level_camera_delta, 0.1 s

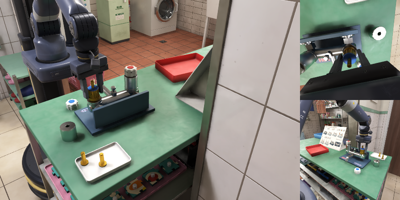R -191 433 735, 1 100 1, -73 1 -69, 46. Base. Camera 552, 0 54 84, 100 -1 0

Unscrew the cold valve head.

R500500501500499500460 B500500500
